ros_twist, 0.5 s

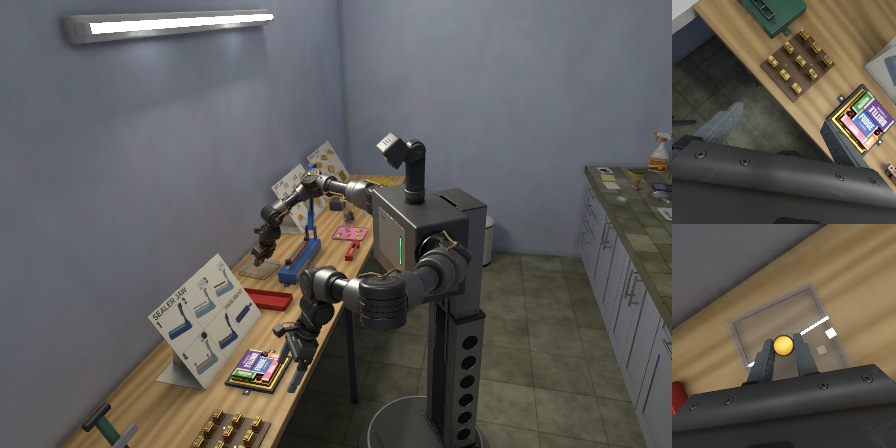R 518 -674 45, 29 -41 -86, -81 -59 0, 26. L 558 278 205, 48 2 -88, 3 -100 -1, 109. Base. Camera 658 1259 1076, -24 -88 -41, -96 29 -6

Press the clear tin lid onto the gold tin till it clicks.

right_twist: {linear: {x: 0.000, y: 0.003, z: 0.152}, angular: {x: 0.00, y: 0.00, z: 0.00}}
right_gripper: {position: 0.016}
left_twist: {linear: {x: 0.000, y: 0.000, z: 0.000}, angular: {x: 0.00, y: 0.00, z: 0.00}}
left_gripper: {position: 0.109}
cmd_vel: {linear: {x: 0.000, y: 0.000}, angular: {z: 0.000}}
